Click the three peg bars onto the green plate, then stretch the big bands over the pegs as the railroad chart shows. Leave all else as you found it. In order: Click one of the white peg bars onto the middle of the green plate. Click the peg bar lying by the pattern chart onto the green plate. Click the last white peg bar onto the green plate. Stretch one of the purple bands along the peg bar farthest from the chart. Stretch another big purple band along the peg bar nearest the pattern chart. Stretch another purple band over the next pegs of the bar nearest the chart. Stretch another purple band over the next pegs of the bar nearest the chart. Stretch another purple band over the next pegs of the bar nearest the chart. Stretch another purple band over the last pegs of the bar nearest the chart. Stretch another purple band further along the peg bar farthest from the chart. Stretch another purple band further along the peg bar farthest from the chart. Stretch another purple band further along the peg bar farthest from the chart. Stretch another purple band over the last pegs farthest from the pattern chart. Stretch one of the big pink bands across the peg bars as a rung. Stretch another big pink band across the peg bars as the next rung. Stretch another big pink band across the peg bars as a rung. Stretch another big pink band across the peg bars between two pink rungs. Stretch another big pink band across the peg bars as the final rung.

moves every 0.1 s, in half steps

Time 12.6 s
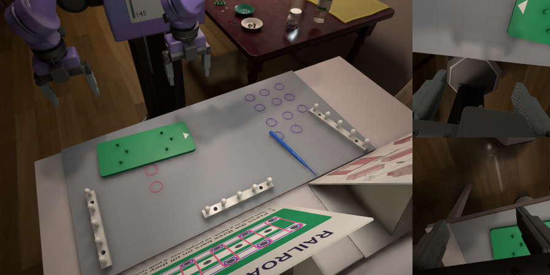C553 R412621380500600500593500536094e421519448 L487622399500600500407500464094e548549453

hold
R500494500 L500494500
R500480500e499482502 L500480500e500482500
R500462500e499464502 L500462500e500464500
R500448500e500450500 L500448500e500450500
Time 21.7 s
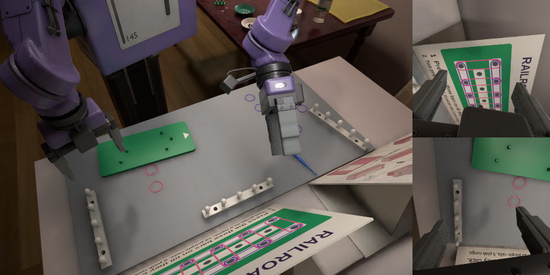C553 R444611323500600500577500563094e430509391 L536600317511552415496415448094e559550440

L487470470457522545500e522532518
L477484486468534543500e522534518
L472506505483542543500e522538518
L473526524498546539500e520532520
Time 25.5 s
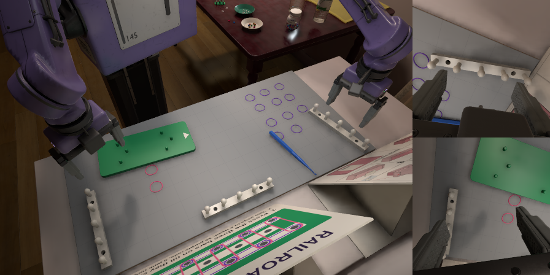C553 R443615328496599512565493575094e424508383 L595633373500600500560500420094e568564451

R491528535531446502500e430506412
R490528530531440500500e421514405
R488528522528436497500e412524401
R491526512522434493500e406538399
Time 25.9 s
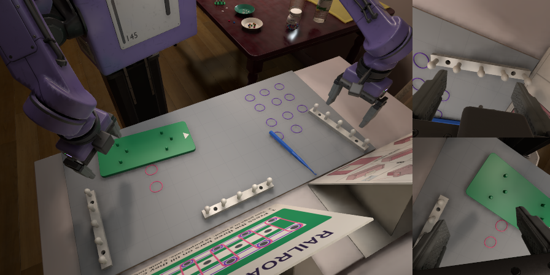C553 R441620333489596527537479590094e412510367 L595633373500600500560500420094e568564451

R492526498517434490500e400550400
R494524484512434487500e399564403
R498524468505436483500e397576411
R499526454499442481500e396586421
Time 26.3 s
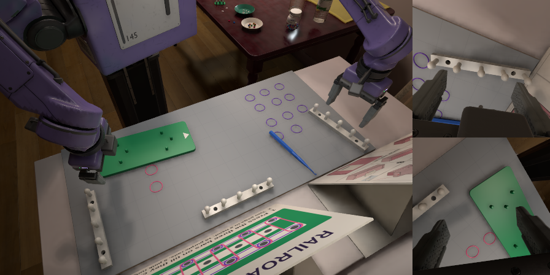C553 R440625332484594530499470595094e395519351 L595633373500600500560500420094e568564451

R501526442491450479500e400594433
R499524434485456478500e405600444
R498522427481464478500e410600458
R495520424478472480500e419598469
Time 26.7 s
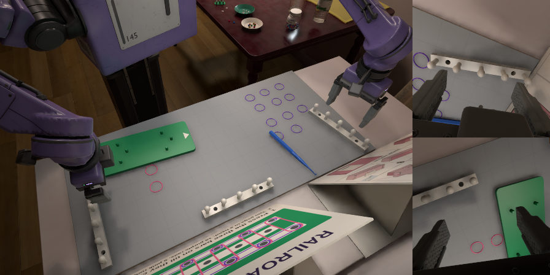C553 R440629321489597520469478592094e378536340 L595633373500600500560500420094e568564451

R491518425477480484500e427594479
R488516429479486486500e437588488
R484514436480492489500e445576496
R483512446482494491500e457566499
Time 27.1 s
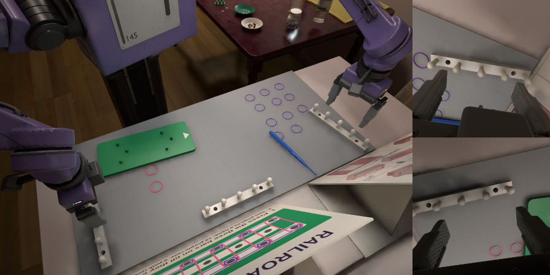C553 R438632309497600508459492591094e367551337 L595633373500600500560500420094e568564451

R484508457485498494500e467552502
R487506470489498495500
R492502481
hold
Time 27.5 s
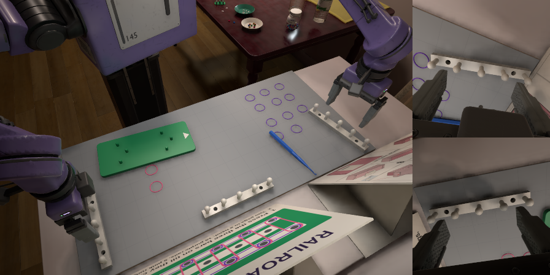C553 R436633303500600500457500590094e362558338 L595633373500600500560500420094e568564451

R501500498
hold
R500500500
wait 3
R500502500e502494499 L500502500e502496501
Re503486497 Le502490501
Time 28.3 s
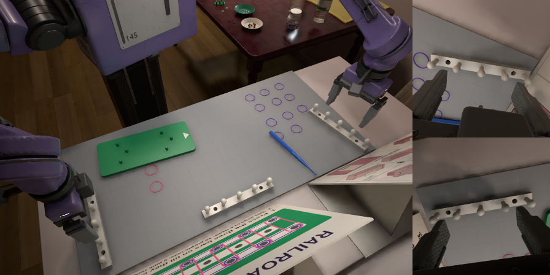C553 R436633302500600500457500590094e362558338 L595633373500600500560500420094e568564451

Re505478495 Le502484499
Re506470493 Le501480498
Re508466492 Le501476496
Re511460490 Le501474496
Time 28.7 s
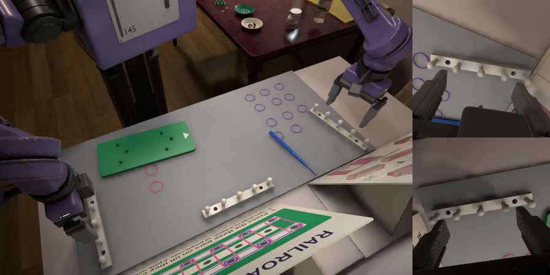C553 R436633302500600500457500590094e363554337 L595633373500600500560500420094e568561451

Re513456491 Le502472494
Re513454489 Le500470494
Re515456489 Le500470494
Re515458489 Le500472494
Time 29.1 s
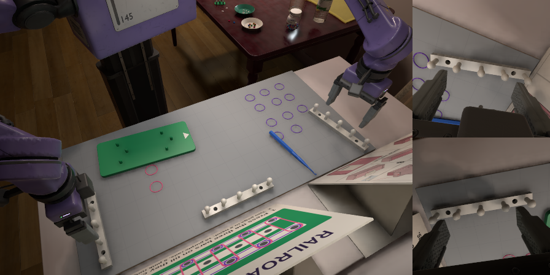C553 R436633302500600500457500590094e366546335 L595633373500600500560500420094e568556450

Re513460489 Le500474494
R500498500e513466491 Le499478496
Re510472492 L499498502e499482496
L500498500e499488496
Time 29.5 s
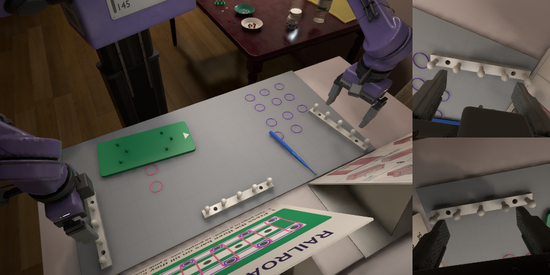C553 R436633302500600500457500590094e368540333 L595633373500600500560500420094e568552448

Le499490498
hold
R500498500
hold
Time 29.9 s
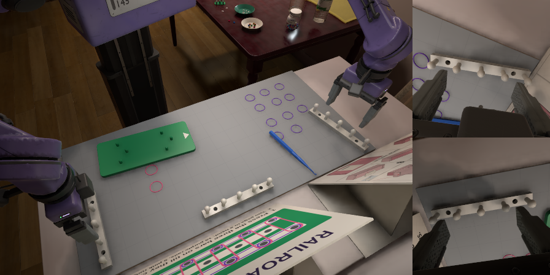C553 R436633302500600500457500590094e368538333 L595633373500600500560500420094e567551448

hold
hold
R500500500500502500460 L500498500500500500460
R500500500500502500460 L500500500500500500460
R500500500500500500460 L500500500500500500460
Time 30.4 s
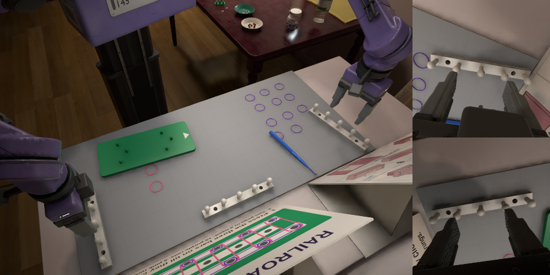C553 R436633302500600500458500591054e368538333 L595633373500600500560500420054e567551448

R499498502500500500472 L500500500500500500471
hold
hold
R500500500
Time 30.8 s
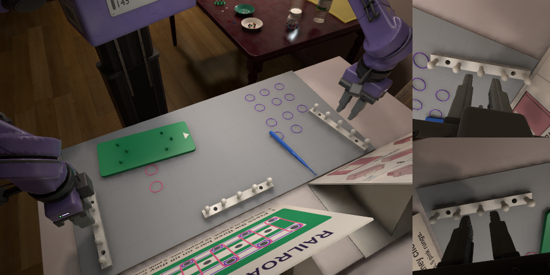C553 R436633302500600500458500591026e368538333 L595633373500600500560500420025e567551448

hold
R500504500 L500502500
R502518501 L500518500
R502536501 L498536499
R502552499 L498552499501498498500
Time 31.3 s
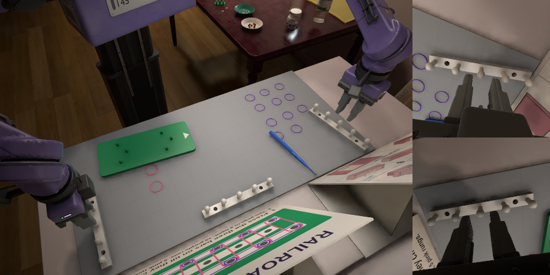C553 R436635302500600500458500591026e370539332 L595635373500600500560500420025e567552447

R502558499 L498558499
R502556501 L500556500
R500548500 L500548500e495532495
R500536500 L499536502498500499500e499526498
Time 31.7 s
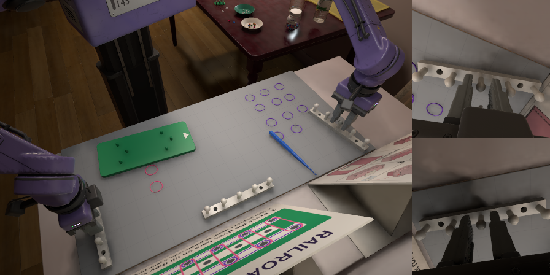C553 R436645302500600500458500591026e375540329 L594645373500600501560500420025e566557445

R500524500 L500526500
R500514500 L500514500
hold
hold
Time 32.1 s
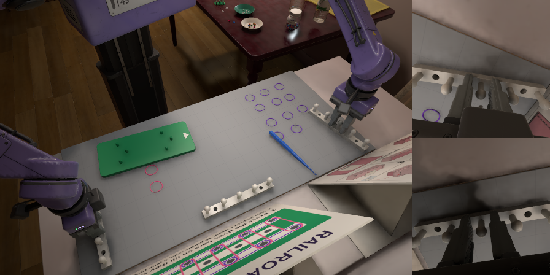C553 R436647302500600500458500591026e376540329 L594647373501600500560499420025e566559445

hold
R499502502500500500474
R499500502
hold
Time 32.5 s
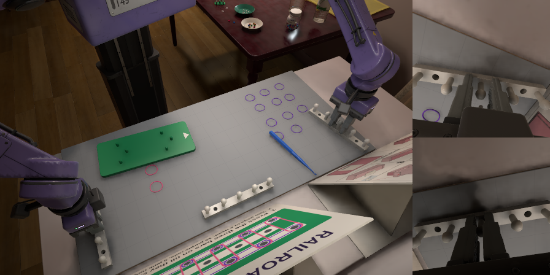C553 R436647302500600500458500591012e376540329 L594647373501600500560499420025e566559445

R500496500
R500476500
R500450500e474492514
R502426501500492500500e464488520
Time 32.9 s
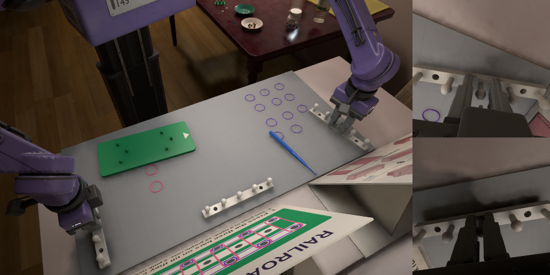C553 R436643302500600500458500591012e374540330 L594647373501600500560500420026e566559445

R505416505499480502500e461490521
R511426521499468502500e473488518
R517446539499458502500e480492513
R523470556502454501500
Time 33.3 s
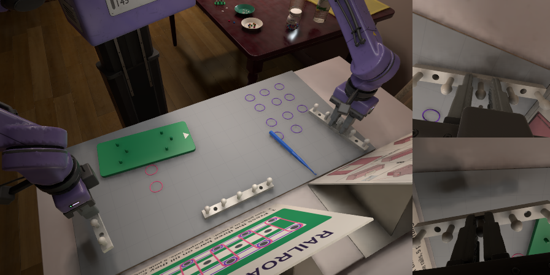C553 R438631307500600499442500581012e369538333 L594647373501600500560499420025e566559445

R527488563502452501500
R528498567502450501500
R530502568500450500500
R529502570500450500500
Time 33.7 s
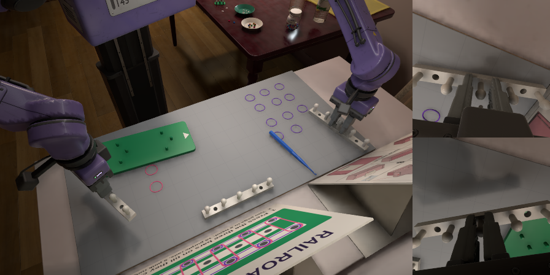C553 R443630318500600500421500561012e370537333 L594647373501600500560500420025e566559445

R529504570500452500500
R529504570500452500500e523496490
R529504570501452498500
R529502570502452499500
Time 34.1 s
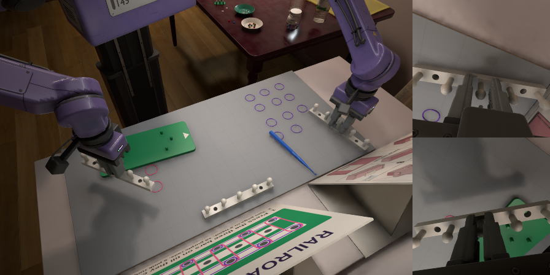C553 R447631329500600499407500536012e374535331 L594647373501600500560500420026e566559445

R529502570502452499500
R529502570500450500500
R529504570500450500500
R529502570500450500500
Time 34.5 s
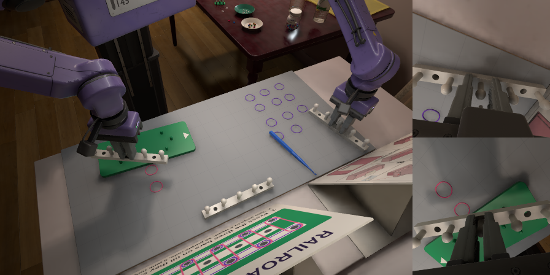C553 R452632341500600499400500508012e381533329 L594647373501600500560499420025e566559445

R529502570502452501500e554494485
R529502570500452500500
R528504567501452498500
R525504562501456498500
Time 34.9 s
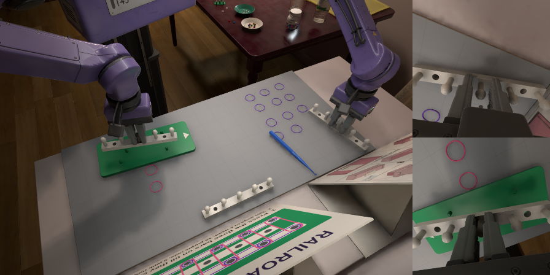C553 R457632353500600499402500480012e391531326 L594647373501600500560500420025e566559445

R523502554502462499500
R516500535502476501500
R508500517
hold
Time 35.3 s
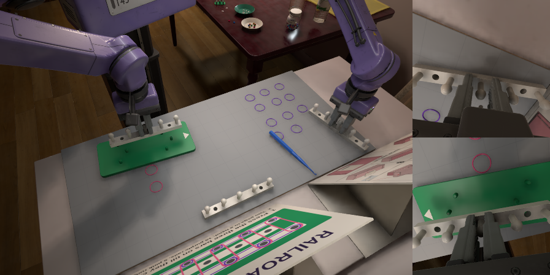C553 R459632359500600500406500466012e398530326 L594647373500600500560500420025e566559445

hold
hold
R500518500500502500500
R498538501
R498552501500502500500
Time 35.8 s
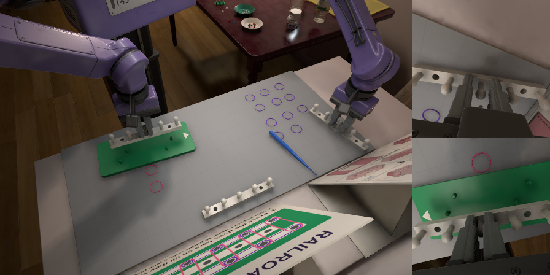C553 R459635359500600500406500467012e399531325 L594647373501600500560499420025e566559445

R499550502500502500500e521532491
R500540500
R500530500
R500526500
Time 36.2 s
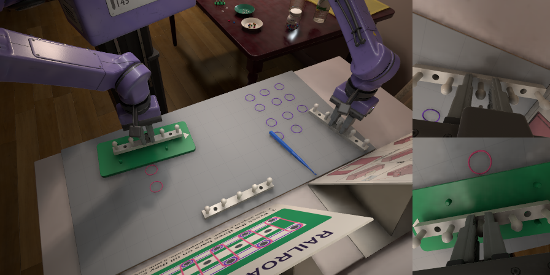C553 R459642359500600500405500468012e402536324 L594647373501600500560500420026e566559445

R500528500
R500534500
R500538500
R500540500
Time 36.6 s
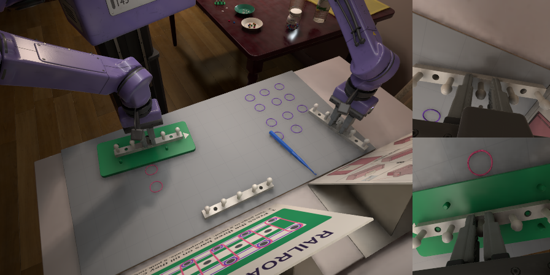C553 R459645359499600500405499468012e404537324 L594647373501600500560499420025e566559445

hold
hold
R498536499
R498526499
R498514499
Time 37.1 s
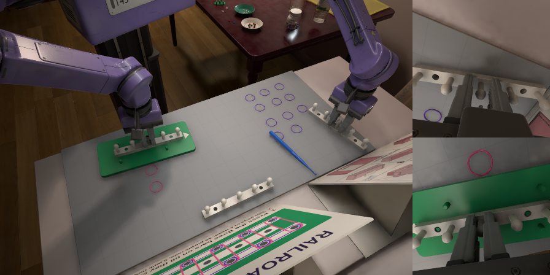C553 R459645359499600499405499468012e405537324 L594647373501600500560499420026e566559445

R499506502
R499500502e490504497
R499500502
R500498500
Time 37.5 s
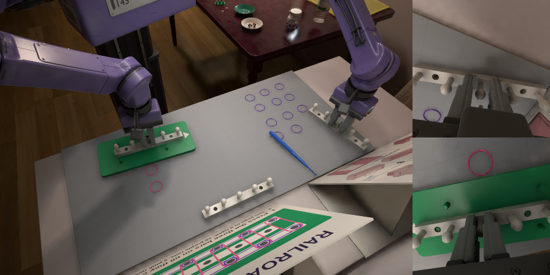C553 R459644359500600500405500468012e404537324 L594647373500600500560500420026e566559445

hold
hold
R500482500
R500462500
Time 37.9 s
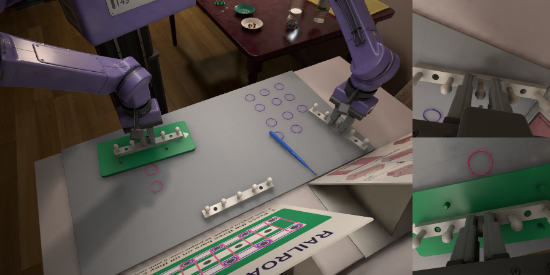C553 R459644359500600500405500468012e403537324 L594647373500600500560500420026e566559445

R506432500
R517416498500498500500
R552424491500496500500e513460514
R588446486500494500500e557476511
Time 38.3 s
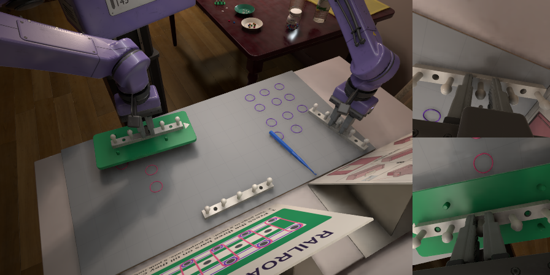C553 R461632358500600500406500467012e400530326 L594647373500600500560500420026e566559445

R619472481500494500500e590496505
R631488480500494500500
R636496479501494498500
R634498479499494498500
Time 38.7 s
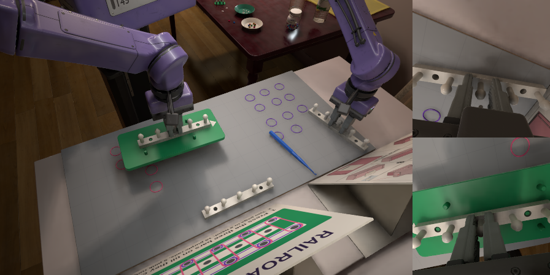C553 R482629355499600500407499464012e417530327 L594647373500600500560500420026e566559445

R632498478499494498500
R627500479499494498500e591532522
R614512482
R593528485500496500500
